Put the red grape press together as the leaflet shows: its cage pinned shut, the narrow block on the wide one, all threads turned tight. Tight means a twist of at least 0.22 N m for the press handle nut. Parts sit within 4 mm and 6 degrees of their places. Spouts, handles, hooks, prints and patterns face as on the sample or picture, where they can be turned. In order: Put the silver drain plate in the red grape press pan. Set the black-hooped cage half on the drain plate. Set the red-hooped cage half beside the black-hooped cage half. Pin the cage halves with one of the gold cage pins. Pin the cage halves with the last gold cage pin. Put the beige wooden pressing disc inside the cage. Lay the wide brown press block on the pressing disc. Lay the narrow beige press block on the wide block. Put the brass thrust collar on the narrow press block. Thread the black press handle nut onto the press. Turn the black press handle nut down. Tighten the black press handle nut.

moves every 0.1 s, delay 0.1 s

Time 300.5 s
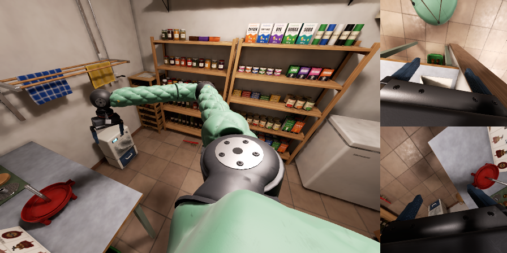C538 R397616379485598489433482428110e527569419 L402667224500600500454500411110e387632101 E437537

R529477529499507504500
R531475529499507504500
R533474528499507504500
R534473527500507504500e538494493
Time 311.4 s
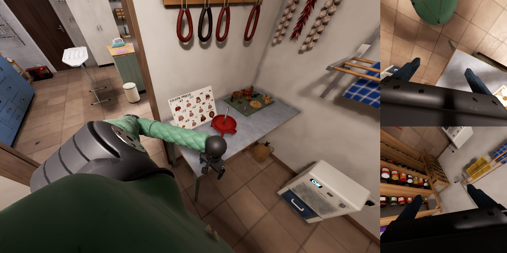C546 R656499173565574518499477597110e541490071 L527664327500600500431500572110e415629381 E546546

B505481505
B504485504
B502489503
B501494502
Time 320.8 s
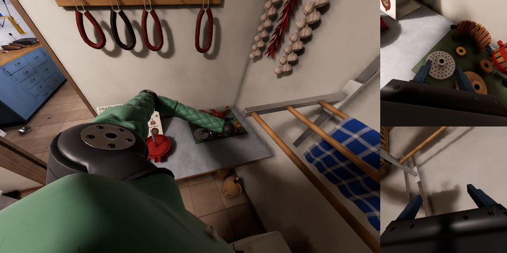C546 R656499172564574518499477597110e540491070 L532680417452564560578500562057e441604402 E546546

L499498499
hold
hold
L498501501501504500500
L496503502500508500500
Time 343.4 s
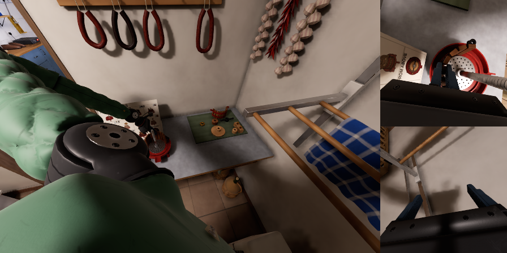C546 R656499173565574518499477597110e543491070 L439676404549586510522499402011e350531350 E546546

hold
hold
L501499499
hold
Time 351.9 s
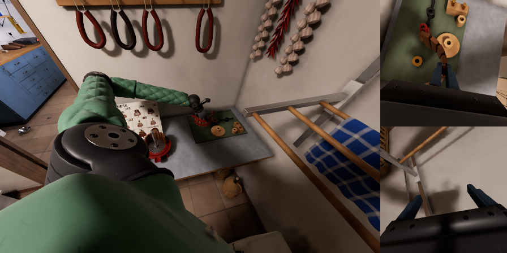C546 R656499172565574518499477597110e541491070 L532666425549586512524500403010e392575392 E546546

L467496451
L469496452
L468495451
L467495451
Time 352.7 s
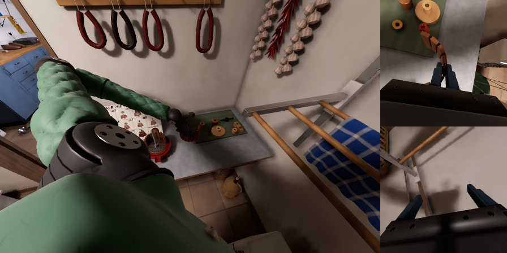C546 R656499173565574518499477597110e542491070 L502663383549586512524500403010e367551375 E546546

L457498463500501500500
L453499467
L449501473
L447503478
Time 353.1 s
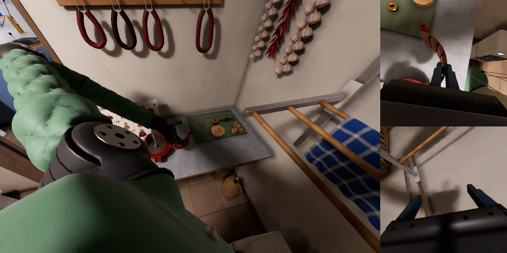C546 R656498173565574518499477597110e542490071 L485663371549586512524500403010e360541367 E546546

L445504484
L444504490e481471463
L446505495e479477461
L450505497e483481465
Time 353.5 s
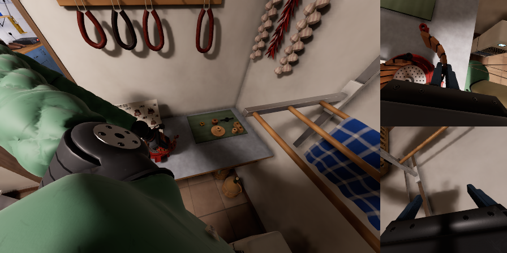C546 R656499173565574518499477597110e543490071 L459666366549586512524500403010e350525348 E546546

L462503498e492485477
L475501499e496489486
L488500500e498495493
Le500499498
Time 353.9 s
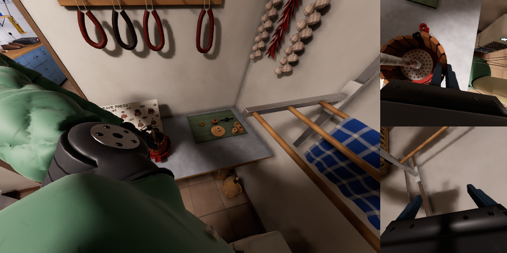C546 R656499173565574518499477597110e543490071 L448667366549586512524500403010e348520342 E546546

Le501501500
Le501501500
Le500501499
hold
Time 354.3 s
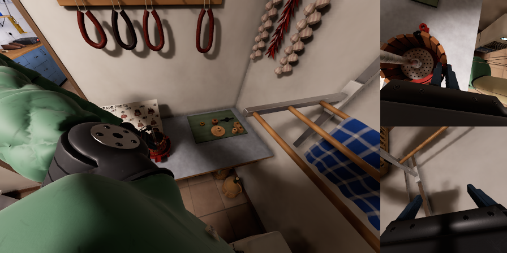C546 R656499173565574518499477597110e543490071 L447667366549586512523500403010e347520341 E546546

L500500502
L500503508
L500506513500499500500
L499509514
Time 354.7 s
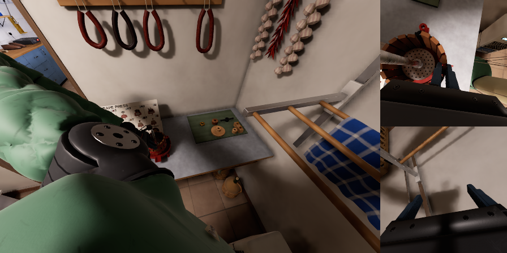C546 R656499173565574518499477597110e543490071 L447669368549586512524500403010e348520343 E546546

L500511510500499500500
L500511505
L501510501
L501508499
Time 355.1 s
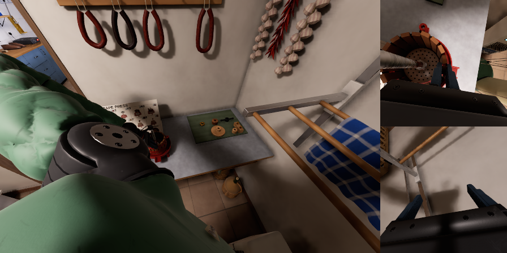C546 R656499173565574518499477597110e543490071 L447674371549586512525499403010e348525346 E546546

L500505499
L500502500
L500501500500500500517
hold
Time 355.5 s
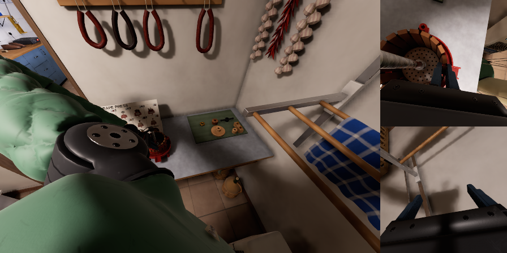C546 R656499173565574518499477597110e543490071 L447676372549586512525499403010e348528347 E546546

hold
hold
hold
hold
hold
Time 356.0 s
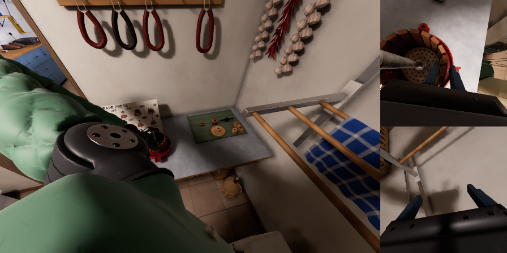C546 R656499173565574518499477597110e543490071 L447677372549586512525499403027e348528347 E546546

hold
hold
L501499499
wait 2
L501499500
hold
L501498499
L497490498
L492481497500500500512
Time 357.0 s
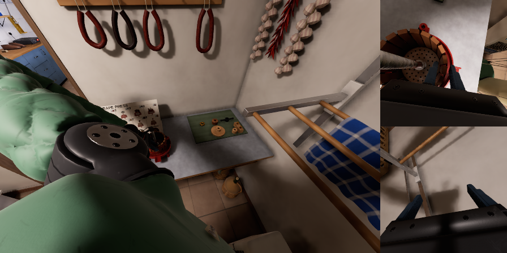C546 R656499173565574518499477597110e543490071 L447676372549586512525499403027e348527346 E546546

L490475497500499500500
L496475499500498501500
L508480504499496503500
L522488510499493504500
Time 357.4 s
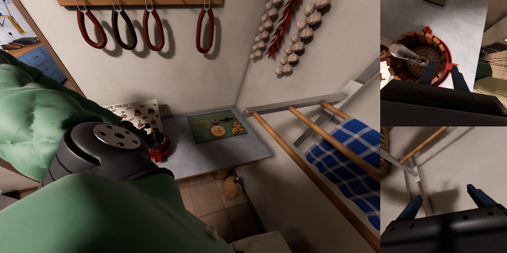C546 R656499173565574518499477597110e543490071 L444667372548587513527499404039e350516344 E546546

L536493515498490505500
L544494519498488506500
L550494520497487507500
L551496520497487507500
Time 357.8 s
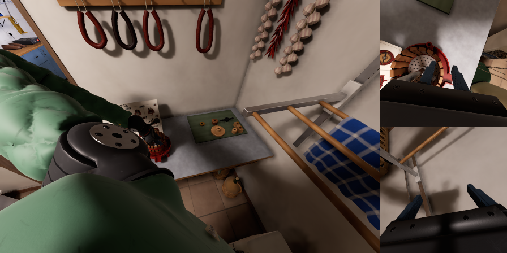C546 R656499173565574518499477597110e543490071 L457664377540590516539499408039e349526348 E546546

L552498520497487506500
L553500521497488506500
L552501520497489505500
L551503518497490505500
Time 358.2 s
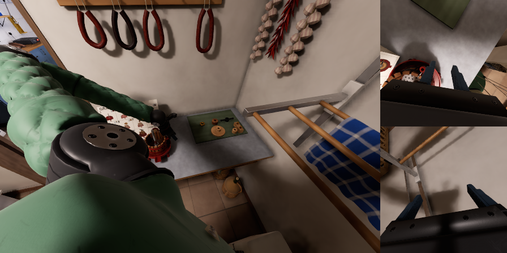C546 R656499173565574518499477597110e543490071 L478664386528594518555499417039e358544365 E546546

L552504518497490505500
L551505518497490504500
L550506518497491503500
L550507518497491503500
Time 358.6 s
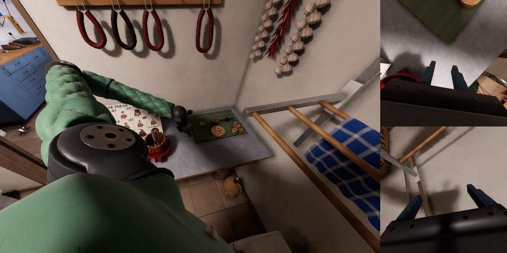C546 R656499173565574518499477597110e542490071 L500666394519597517567499426039e375560382 E546546

L550506518497491504500e553529532
L550506518497491504500
L552505518497491503500
L551507517496491503500
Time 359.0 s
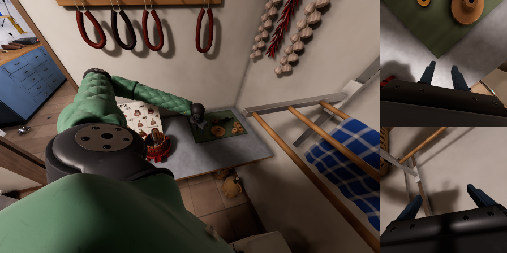C546 R656499173565574518500477597110e542491070 L523670402511599513577500437039e401576397 E546546

L552506518496491503500
L551506518496491503500
L550506518496491502500e557517515
L550506518496491502500
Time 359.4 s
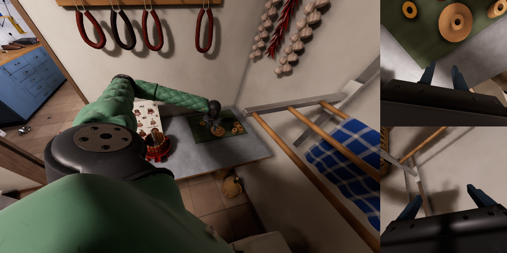C546 R656499173565574518500477597110e541491070 L542673409506599508584500446039e418583403 E546546

L550505518497492502500
L550506517497492502500
L550505518497493502500
L552504519498495501500
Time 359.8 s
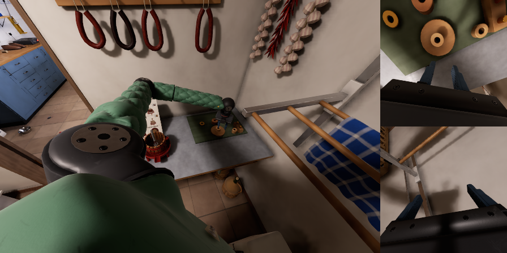C546 R655499172564574518500477597110e540491070 L563676417501600503590500457039e441589406 E546546

L552503519499496500500
L551503519
L550503519500499500500e559506496
L550503519
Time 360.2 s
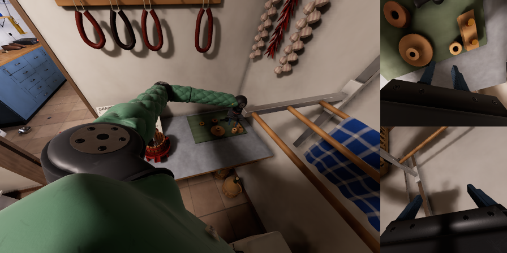C546 R655499172564574518500477597110e540491070 L588679426500600500593500463039e470595406 E546546

L544504517
L533508513
L519512508
L508515504
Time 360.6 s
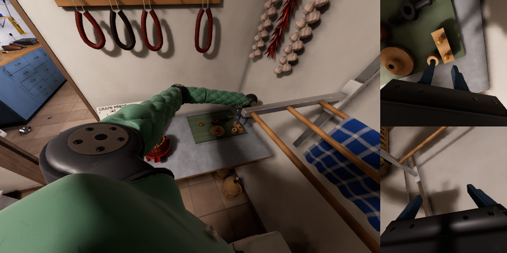C546 R655499172564574518500477597110e539491069 L604681432499600499593500463039e484597403 E546546

L500510502
hold
hold
hold
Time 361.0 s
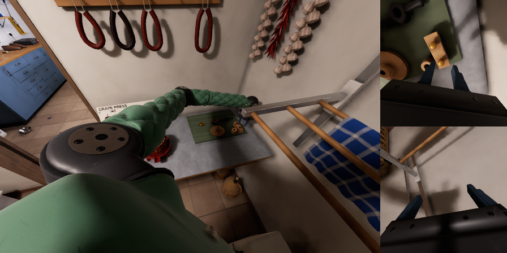C546 R655499172564574518499477597110e539492069 L607686433500600500593500463039e488599402 E546546

hold
hold
L498499500
L496499501
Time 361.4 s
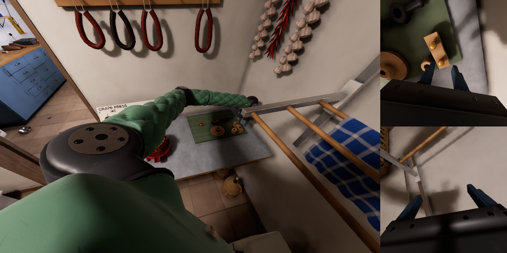C546 R655499172564574518499477597110e539492070 L607686433500600500593500463039e488599402 E546546

hold
hold
hold
hold
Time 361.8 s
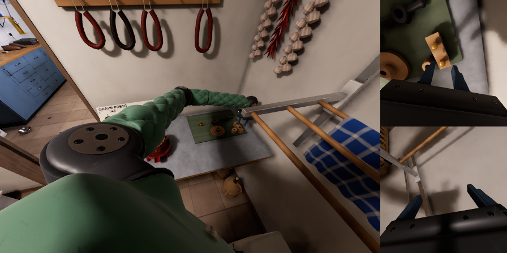C546 R655499172564574518499477597110e539492069 L606686433500600500593500463039e488599402 E546546

L498505499
L497510500
L497513500
L498511500
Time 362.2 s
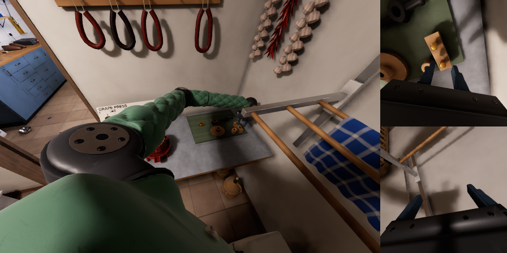C546 R655499172564574518499477597110e539492070 L606689433500600500593500463039e488600401 E546546

L498511499
L498509500
L499505500
hold
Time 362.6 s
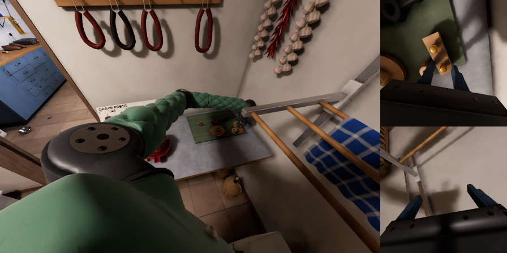C546 R655499172564574518499477597110e539492069 L605694433500600500593500463039e488602401 E546546

hold
L499498500500500500460
hold
hold
hold
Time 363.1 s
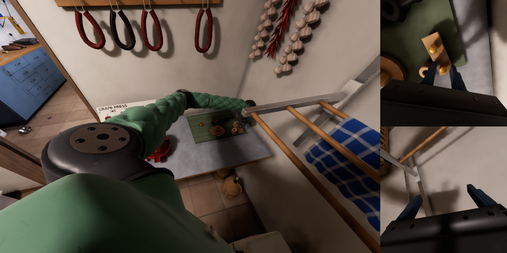C546 R655499172564574518499477597110e539492070 L606694433500600500593500463021e489602400 E546546

hold
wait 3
L499489499
L499477499
L498466499
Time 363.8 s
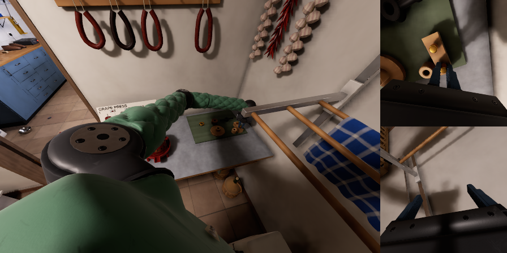C546 R655499172564574518499477597110e539492069 L606693433500600500593500463014e488602401 E546546

L494463499500501500500
L485470496500503500500
L473482492500505500500
L460490489499507500500
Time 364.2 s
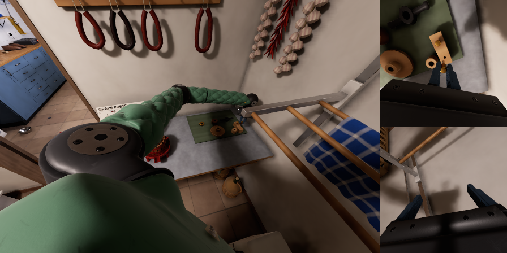C546 R655499172564574518499477597110e539492069 L603679432500600500592500461014e483596404 E546546

L450492487499509500500
L445493485499510500500
L445493484500510500500e450489504
L444492484500510500500
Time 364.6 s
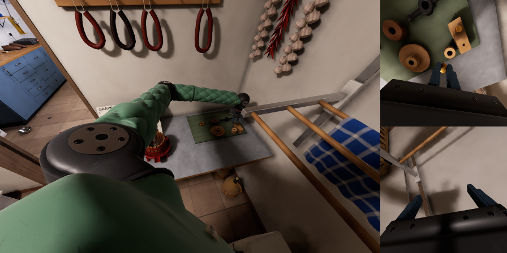C546 R655499172564574518499477597110e539492069 L585676427500600500587500450014e463593407 E546546

L446492484499510500500
L445492483499510501500
L445492483500511501500
L446492484500510500500
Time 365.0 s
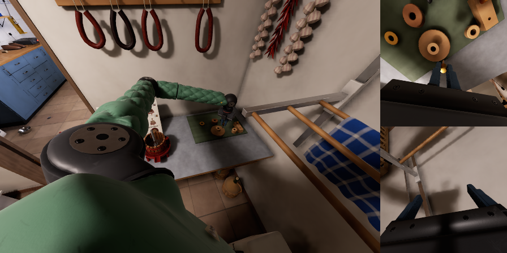C546 R655499172564574518499477597110e540491070 L562673420500600500579500438014e440587407 E546546

L444492484499510500500
L445492484499510500500e453481490
L445492483500511500500
L445492483500511501500
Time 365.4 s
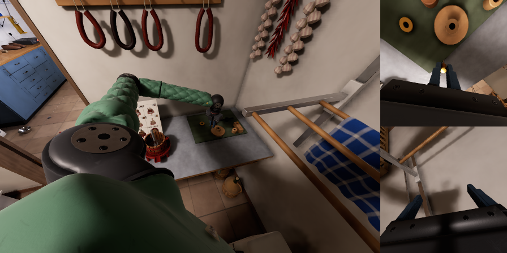C546 R655499172565574518499477597110e541491070 L539670414500600500568500427014e418580403 E546546

L445492483499510501500
L446492483499510500500
L446492483500510500500
L447492484500510500500
